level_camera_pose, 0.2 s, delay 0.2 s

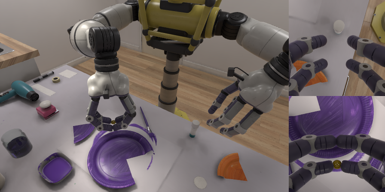R -115 530 474, 4 96 -28, -99 1 -12, 0, tips 29 -12 210, 29 10 210, -29 20 211, -29 -20 211. L 297 472 468, -38 91 14, 34 0 94, 41, tips 29 33 235, 29 -34 235, -29 -34 235, -29 34 235. Camera 610, 1 61 79, 100 -2 0
R471633368504596472401501488000t500500500i500500500m500500500r500500500 L574618367462591514534500594041t500500500i500500500m500500500r500500500

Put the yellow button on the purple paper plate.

R483636353506595469402500480000t500502499i500499499m500496498r500504498 L574618367462591514534500594042t500501500i500499500
